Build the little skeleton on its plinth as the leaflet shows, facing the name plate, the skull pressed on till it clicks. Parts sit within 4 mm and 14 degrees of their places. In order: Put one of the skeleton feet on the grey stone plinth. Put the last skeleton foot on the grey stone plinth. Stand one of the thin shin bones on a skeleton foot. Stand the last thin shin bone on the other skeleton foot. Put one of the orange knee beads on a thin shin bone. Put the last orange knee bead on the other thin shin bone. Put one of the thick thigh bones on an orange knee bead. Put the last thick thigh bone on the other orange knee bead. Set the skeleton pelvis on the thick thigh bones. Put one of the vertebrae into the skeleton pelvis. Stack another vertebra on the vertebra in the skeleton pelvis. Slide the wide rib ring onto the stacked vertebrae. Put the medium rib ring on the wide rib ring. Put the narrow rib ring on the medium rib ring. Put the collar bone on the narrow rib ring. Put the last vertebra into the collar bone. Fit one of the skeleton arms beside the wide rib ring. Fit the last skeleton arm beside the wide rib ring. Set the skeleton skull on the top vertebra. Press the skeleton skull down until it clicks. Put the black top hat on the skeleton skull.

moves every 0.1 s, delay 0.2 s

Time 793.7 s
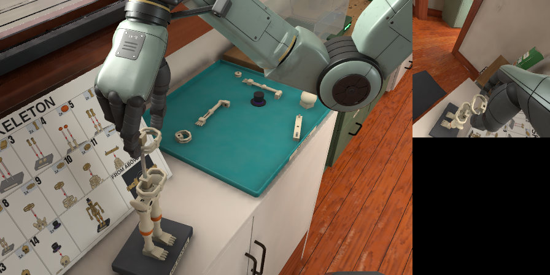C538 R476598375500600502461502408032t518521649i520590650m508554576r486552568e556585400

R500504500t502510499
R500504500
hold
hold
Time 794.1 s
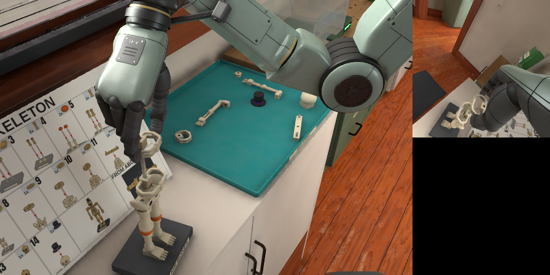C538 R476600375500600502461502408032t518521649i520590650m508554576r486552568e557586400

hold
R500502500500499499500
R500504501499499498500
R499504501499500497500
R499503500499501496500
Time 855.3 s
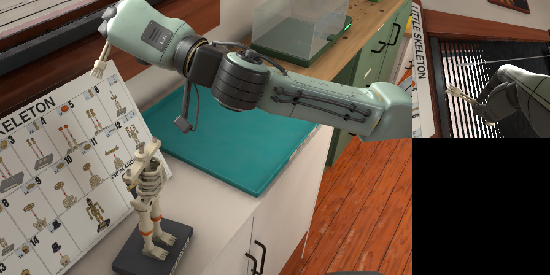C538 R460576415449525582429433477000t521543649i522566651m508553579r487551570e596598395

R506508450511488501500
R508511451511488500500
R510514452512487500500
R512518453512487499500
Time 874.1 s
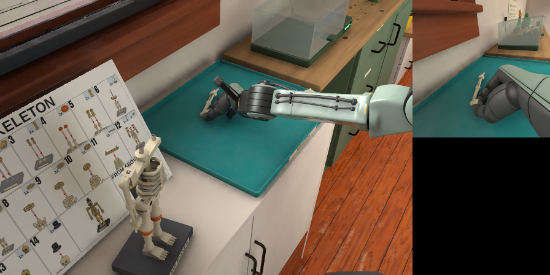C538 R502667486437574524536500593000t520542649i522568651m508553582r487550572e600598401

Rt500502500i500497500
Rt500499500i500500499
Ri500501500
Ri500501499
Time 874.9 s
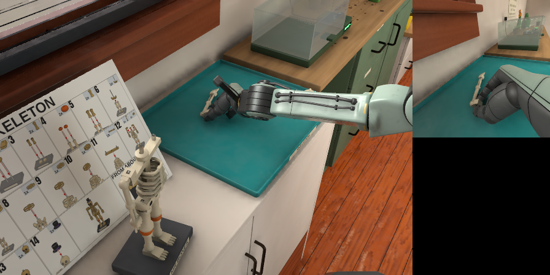C538 R502667486437574524536500593003t520540649i521570651m508553582r487550572e600598401

Rt500489499i499507499m500500506r500499505
Rt499491499m500499504r500499505
Rt500497500m500500503
Rt500503501m499500502r500500502
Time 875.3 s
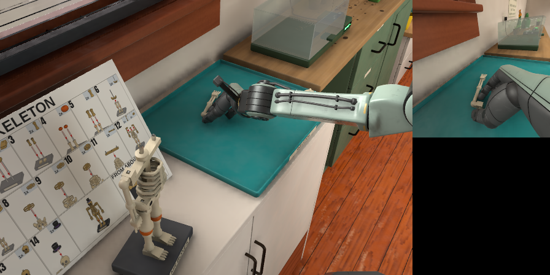C538 R502667486437574524536500593018t520529648i521579650m508552587r487549577e600598401

Rt500506501
Rt500506500i500499500r500500501
Rm500500501
Rt499503500
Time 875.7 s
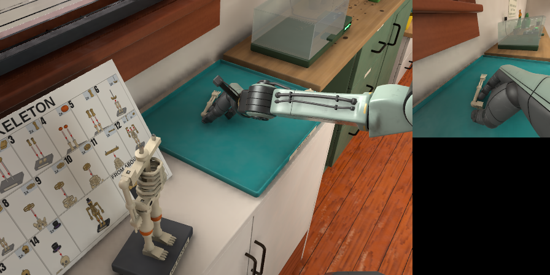C538 R502667486437574524536500593014t520532649i521579650m508552589r487549579e600598401

R500496500t499500500
R500490500
R500485500
R501481500
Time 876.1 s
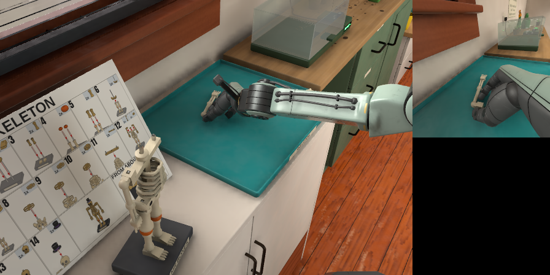C538 R502664486437574524536500593012t519534649i521578650m508552589r487548580e600598401

R500482500
R500487500
R500493500
hold
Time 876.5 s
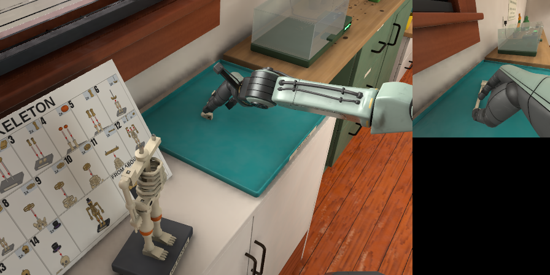C538 R502657486437574524536500593013t519533649i521578650m508552589r487548580e602599400

hold
R500499501500498499500t501501500i500499500
R500497501501495497500t500503499i500497499
R500496503502492496500t501510498i501491498m500500498r500500498
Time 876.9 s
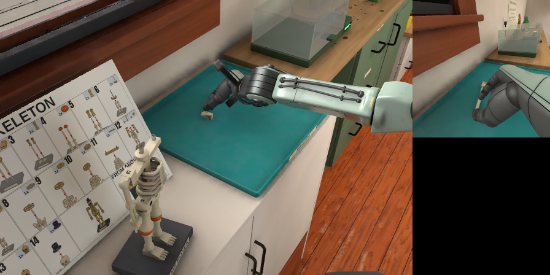C538 R502656486438575524535500594013t519533649i521578650m508552589r487548580e602599400

R501496504502490496500t500502500i500498500m500501500r500500501
R502497506502487494500t501507498i501493498m500500498r500500498
R501498508502485493500t499496501i499504501m500500501r500500501
R501498509503485493500t500496501m500500501
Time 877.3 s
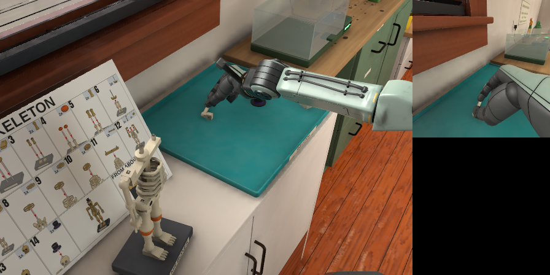C538 R503655488441579516520495598004t520539648i521573649m508552588r487548579e603599399

R502499509503484493500
R502499508503484493500
R502499509503484492500i500501500
R502500509503484492500
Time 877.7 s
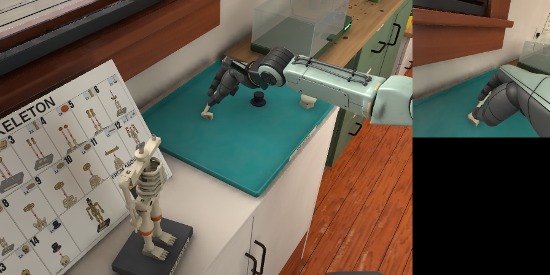C538 R504655491446584506495490599009t520536649i521576650m508552589r487548580e602598401

R502501508503484493500
R501501508503484493500
R501500508503484492500
R501500508503484492500
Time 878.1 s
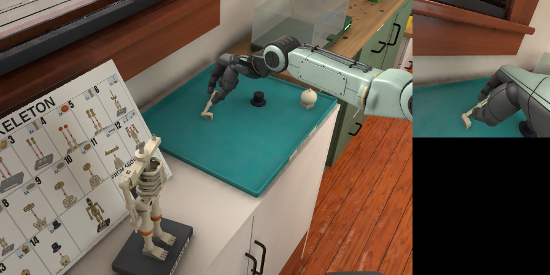C538 R505655495456590498470487594010t520535649i521576650m508553589r487548580e599598405

R501501508504484493500
R501501508504484493500
R501501508503484492500
R501502508502484492500
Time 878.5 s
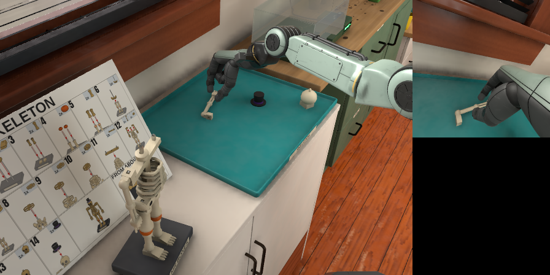C538 R506656498467594494446487583010t520535649i521576650m508553589r487548580e596597411

R501502507502484493500
R501502507503484493500
R500503507503484492500
R500503507503485492500
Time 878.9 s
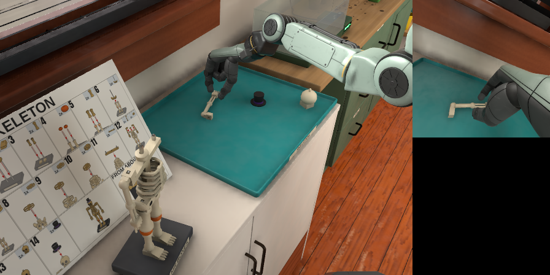C538 R506657501480598491426491567010t520535649i521576650m508553589r487548580e591595419

R500503506503486493500
R500504504502487494500
R500503503502489495500
R500503502501493497500
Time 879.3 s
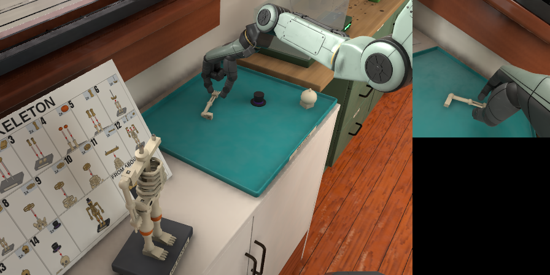C538 R507659504493599493413498548010t520535649i521576650m508553589r487548580e587592427

R499502500501496498500
hold
hold
R500500500500500500500
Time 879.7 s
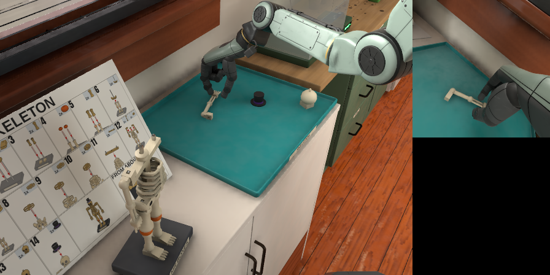C538 R507660504497600494409500542010t520535649i521576650m508553589r487548580e585591429

hold
R499500500
R496500497
R492501493
R488503490
R486506489
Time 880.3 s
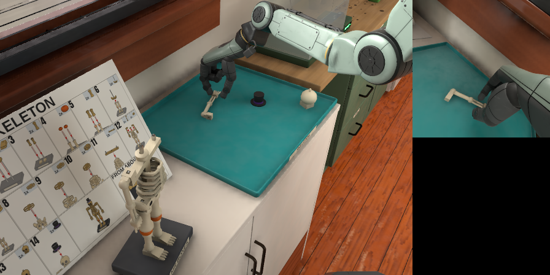C538 R506660503497600494409500541010t520535649i521576650m508553589r487548580e585591428

R489510491
R494512495
R498510498
R500508500
